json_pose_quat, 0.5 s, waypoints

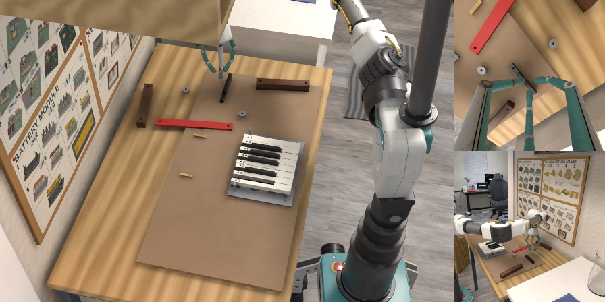R 503 -479 93, 0 0 -100, 15 -99 0, 26, tips 0 -19 200, 17 10 200, -17 10 200. Base. Camera 419 1043 1513, 3 -64 -77, -100 -3 -1
{"arm": {"position": [0.503, -0.479, 0.093], "rotation": [0.001, 0.997, 0.075, -0.001], "gripper": 0.026, "thumb": [0.000, -0.019, 0.200], "index": [0.017, 0.010, 0.200], "middle": [-0.017, 0.010, 0.200]}, "base": [0.000, 0.000, 0.000]}

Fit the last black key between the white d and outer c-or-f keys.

{"arm": {"position": [0.494, -0.478, 0.086], "rotation": [0.000, 0.925, 0.379, -0.001]}}
